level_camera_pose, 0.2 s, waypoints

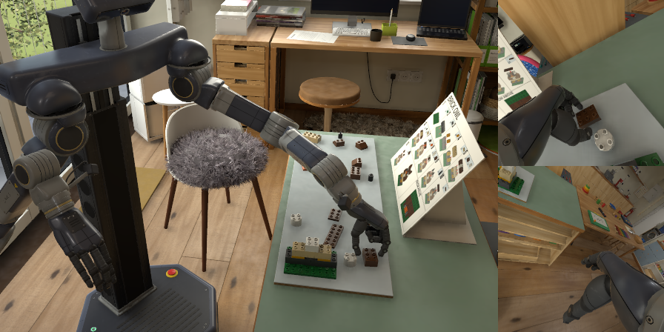R -333 707 762, 0 100 0, 76 0 -64, 96, tips 15 -12 123, 21 106 124, 4 106 125, -13 107 122, -28 104 102. L 303 810 929, -1 98 -19, -100 0 7, 26, tips 15 -19 125, 15 -75 126, 6 -43 74, -10 -40 66, -21 -39 59. Base. Camera 1601, 0 51 86, 100 0 0
R417677441500600500576500436096t500500500i500500500m500500500r500500500l500500500 L576703482499598481400500507026t500500500i500500500m500500500r500500500l500500500 B500500500

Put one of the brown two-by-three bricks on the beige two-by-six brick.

L576703482499598481400500507018t500495500i500507500
